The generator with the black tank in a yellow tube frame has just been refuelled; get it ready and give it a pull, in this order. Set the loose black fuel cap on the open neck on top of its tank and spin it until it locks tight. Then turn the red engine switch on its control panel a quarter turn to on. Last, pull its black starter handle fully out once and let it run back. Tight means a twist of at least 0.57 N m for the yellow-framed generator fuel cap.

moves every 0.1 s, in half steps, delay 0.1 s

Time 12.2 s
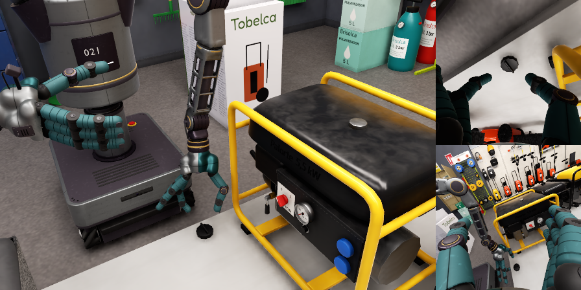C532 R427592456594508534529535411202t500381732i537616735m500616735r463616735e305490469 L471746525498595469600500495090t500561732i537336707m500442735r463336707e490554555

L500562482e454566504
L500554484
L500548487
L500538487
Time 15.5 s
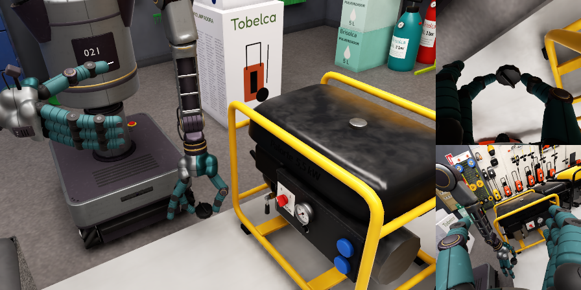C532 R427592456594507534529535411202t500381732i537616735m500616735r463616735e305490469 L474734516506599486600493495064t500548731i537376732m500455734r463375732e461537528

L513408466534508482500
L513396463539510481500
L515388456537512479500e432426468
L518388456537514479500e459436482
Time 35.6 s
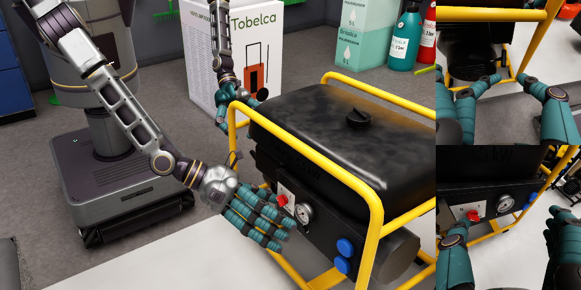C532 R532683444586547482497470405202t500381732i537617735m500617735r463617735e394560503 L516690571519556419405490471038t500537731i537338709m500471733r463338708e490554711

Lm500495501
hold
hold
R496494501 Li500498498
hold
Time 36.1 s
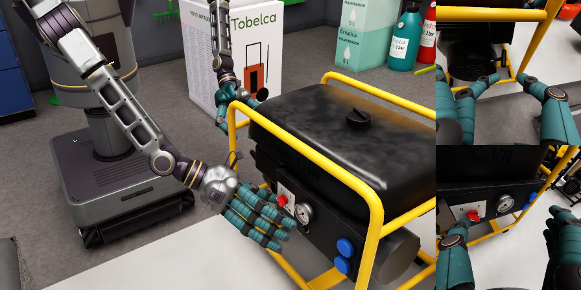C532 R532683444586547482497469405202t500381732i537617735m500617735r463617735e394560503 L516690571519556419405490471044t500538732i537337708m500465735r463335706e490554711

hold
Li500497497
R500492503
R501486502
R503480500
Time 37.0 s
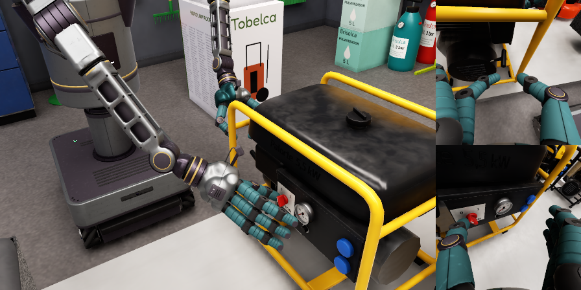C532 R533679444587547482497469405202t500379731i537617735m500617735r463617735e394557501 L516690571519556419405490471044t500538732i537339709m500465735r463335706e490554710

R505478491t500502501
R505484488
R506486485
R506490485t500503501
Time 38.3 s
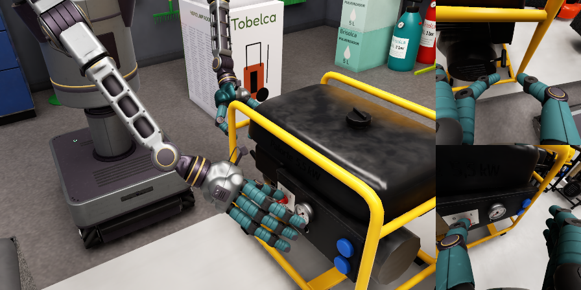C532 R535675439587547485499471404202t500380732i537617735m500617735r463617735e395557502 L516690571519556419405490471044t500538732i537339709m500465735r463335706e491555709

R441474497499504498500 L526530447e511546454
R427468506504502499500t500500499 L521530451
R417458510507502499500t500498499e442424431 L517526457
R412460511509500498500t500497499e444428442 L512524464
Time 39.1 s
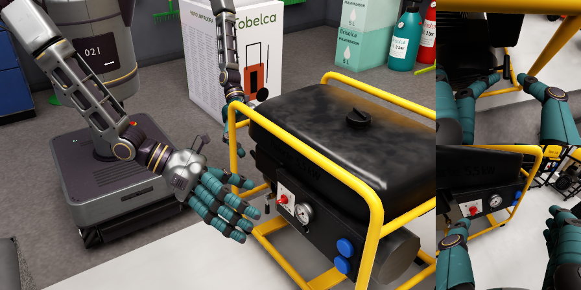C532 R509665439586547480491475403202t500380732i537617735m500617735r463617735e376531480 L523701555519555419405489471044t500538732i537339709m500465735r463335706e496566695

R467482507 Li500496496
hold
R500496503 L500498500
hold
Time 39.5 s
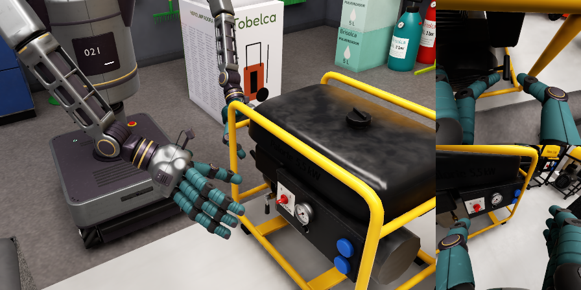C532 R501662440587547482491478403202t500380732i537617735m500617735r463617735e370526476 L523701555519556419405490470044t500538732i537339709m500465735r463335706e494567696

Lt500497500i500497497m500503500
R497494500502500499500 Lt500492500m500505500
L496496501t500495500m500505500
L487492497t500495500m500505500
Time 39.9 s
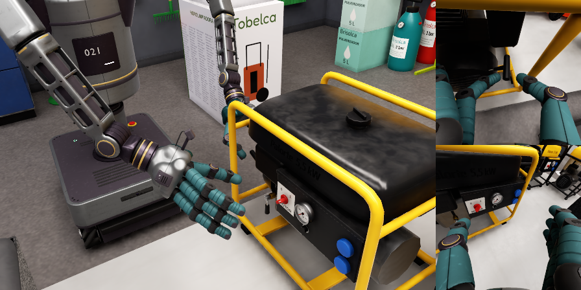C532 R501662440587546482492479403202t500380732i537617735m500617735r463617735e370527476 L523701555519556419405490470036t500533732i537340711m500469735r463335706e494568696

L476486494t500495500m500505500
L461476488t500499500m500501500e470516523
R498496501 L445466481t500495498i500498498m500512496r500503502e486502514
L426456473t500488495i500502502m500526490r500507506e520480493
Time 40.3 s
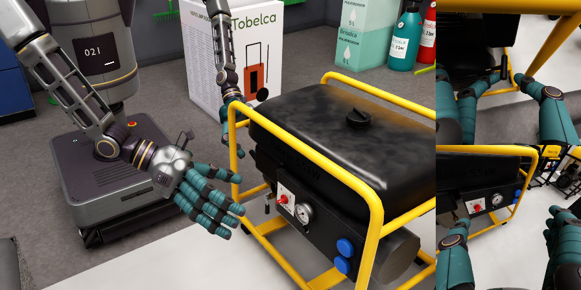C532 R501662440587546483492479403202t500380732i537617735m500617735r463617735e370527476 L518699554520556420405490470034t500529732i537340711m500466736r463336707e489569700

L415452470t500481493i500507505m500537485r500510508e545466476
L409450469t500484493i500510507m500535485r500510508e545468470
L406450472t500490497i500509507m500527489r500510508e537478472
L408448470t500512506i500483486m500498502r500490492e528486474
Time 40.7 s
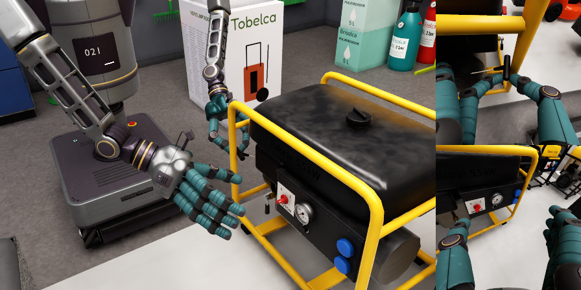C532 R502662440587546483492479403202t500380732i537617735m500617735r463617735e370527476 L503691548521556420406490468012t500517727i537356723m500477733r463347716e498563695

L414452472t500515507i500479483e521494475
L419454469t500514505i500485488m500502500e513500478
L430458470t500504501m500515496e510504478
R498496501 L444464474t500499499i500495495m500521495e509504482
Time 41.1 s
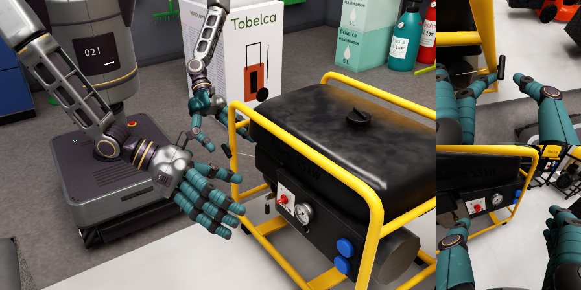C532 R502662441587546483492479403202t500380732i537617735m500617735r463617735e370527476 L488684545522557421406490467044t500530733i537339710m500457739r463336707e502561691

R498496501 L452470477i500497497m500526493e506506485
L463476481m500530492e504506489
L469482484m500533491e502506490
L476486486t500499500m500535489e501506492
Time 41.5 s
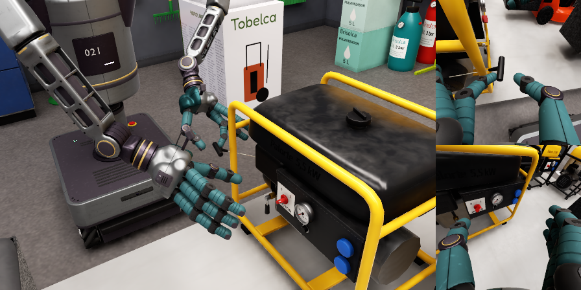C532 R502662441587546482492479403202t500380732i537617735m500617735r463617735e370527476 L483681543521557421406490468042t500528732i537336707m500458739r463336707e503561689

L480488488496504501500m500536488e501504494
Lm500537487
Lm500537487
L485492492t500505500m500533487
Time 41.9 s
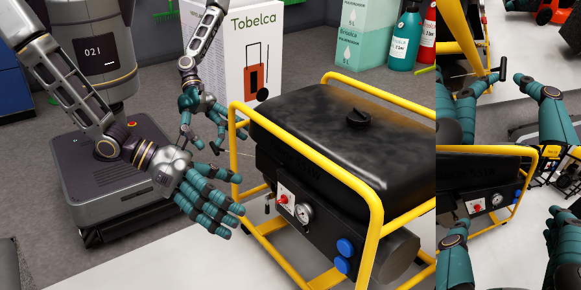C532 R502662440587546482492479403202t500380732i537617735m500617735r463617735e370527476 L482680542522556420406490468034t500528732i537336707m500465737r463336707e503562689

L504502499t500508500m500529487
L529514507m500529487
L554528518m500526488
L567536525m500524490
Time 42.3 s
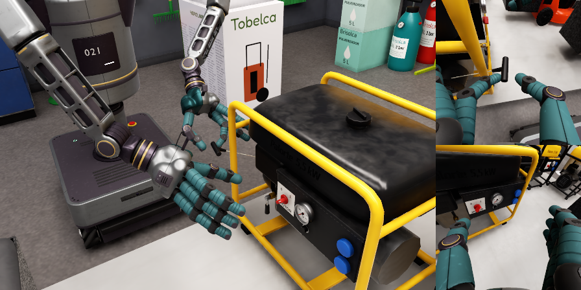C532 R501662440587546482492479403202t500380732i537617735m500617735r463617735e370527476 L486682543521556420406490468035t500534732i537336707m500471734r463336707e502561690

L576540528m500522491
R497496500 L580542530500502500500m500519492
R497496500 L584542529m500512495
L584542532m500508497e469528516
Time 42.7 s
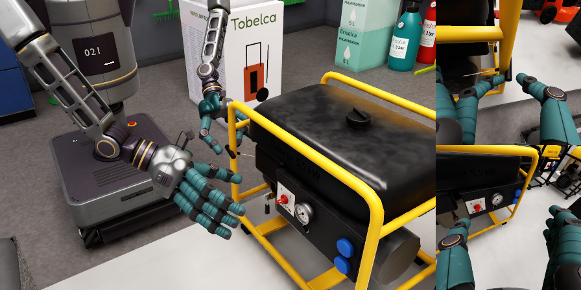C532 R501662440587547482492479403202t500380732i537617735m500617735r463617735e370527476 L505692548519555419405489471027t500535732i537336707m500480729r463336707e494566698

L582540536502498499500m500506499e504508489
L583536537m500504499e552474454
L562504550t500493498m500502499e552452472
R500496500500500500500 L518468568t500497499m500501500
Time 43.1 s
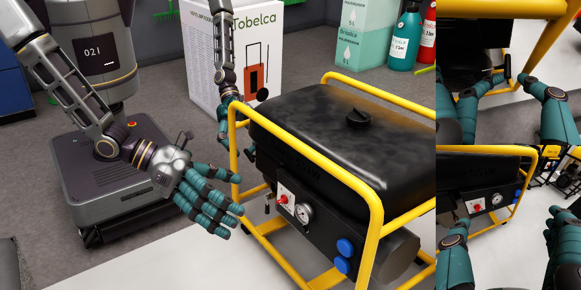C532 R501662440587547482492479403202t500380732i537617735m500617735r463617735e370527476 L521700555518555418405489472030t500537732i537336706m500478731r463336707e501561692

L490448584t500499500m500499501
R496494501 L484446578m500492503
L485452567m500490503e489448549
R501498502 L486456556m500491502
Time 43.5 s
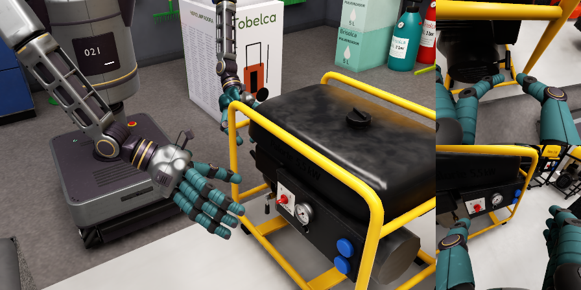C532 R501662440587547482492479403202t500380732i537617735m500617735r463617735e370527476 L520691571520556420405490470033t500535732i537336706m500474733r463336707e498549705

L490470537
hold
R497496500
hold
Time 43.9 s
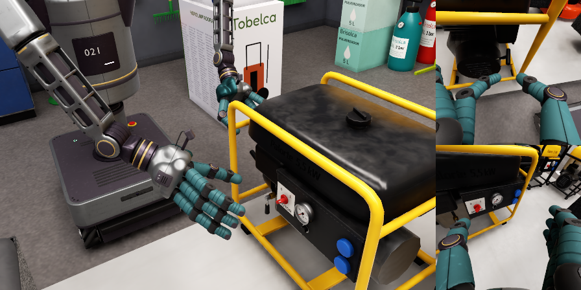C532 R501662440587547482492479403202t500380732i537617735m500617735r463617735e370527476 L518686577520556420405490470039t500535732i537336706m500468734r463336707e497545709

hold
R498496501
hold
L498494501
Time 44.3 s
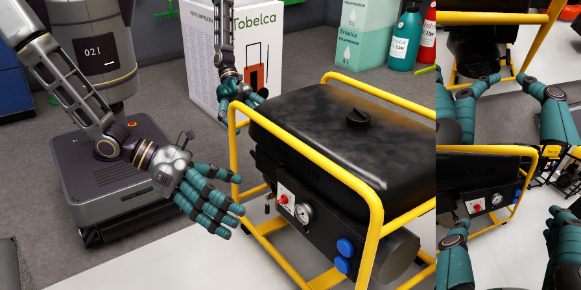C532 R502662440587547482492479403202t500380732i537617735m500617735r463617735e370527476 L519687577520555419405490470039t500535732i537336706m500468734r463336707e498545708

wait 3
R498496501
L497496500
hold
hold
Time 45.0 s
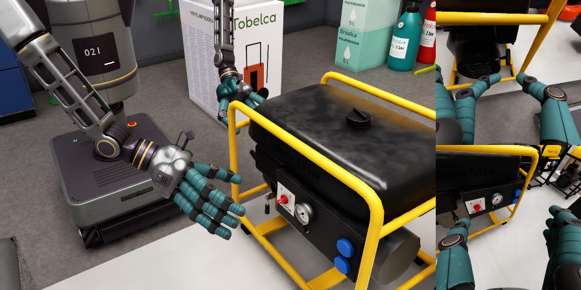C532 R501662440587547482492479403202t500380732i537617735m500617735r463617735e370527476 L518686577520555419405490470039t500535732i537336706m500468734r463336707e498544708

hold
hold
hold
hold
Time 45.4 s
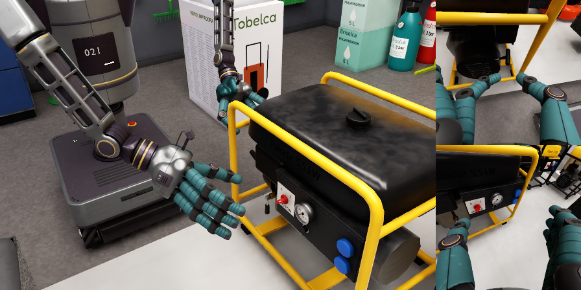C532 R502662440587547482492479403202t500380732i537617735m500617735r463617735e370527476 L518686577520555419405490470039t500535732i537336706m500468734r463336707e498544708

hold
hold
hold
hold
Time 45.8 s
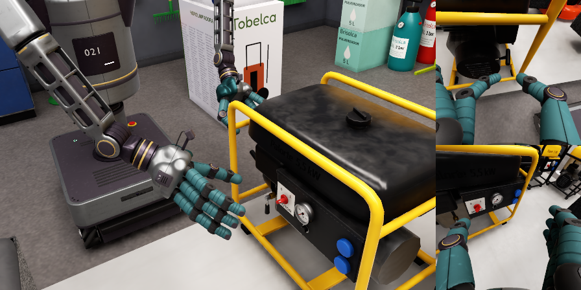C532 R502662440587547482492479403202t500380732i537617735m500617735r463617735e370527476 L518686577520555419405490470039t500535732i537336706m500468734r463336707e498544708

done
